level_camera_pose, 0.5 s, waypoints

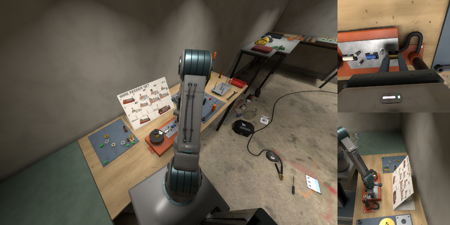R 87 680 560, 0 100 -1, 72 1 69, 23. Base. Camera 765, 0 73 68, 100 0 0
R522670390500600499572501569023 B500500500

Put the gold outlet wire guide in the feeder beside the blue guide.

R522672390500600500572501569010
